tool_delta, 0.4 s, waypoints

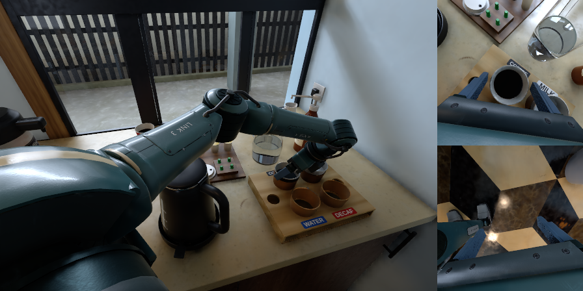R 301 933 -293, 1 100 -1, 73 -1 -68, 110. L 222 456 489, -32 87 37, 75 -1 66, 90. Base. Head 44 37. Camera 1421, 0 60 80, 100 0 0

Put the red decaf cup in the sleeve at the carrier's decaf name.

R500500500 L554483485500501501502 B500500500 E497500
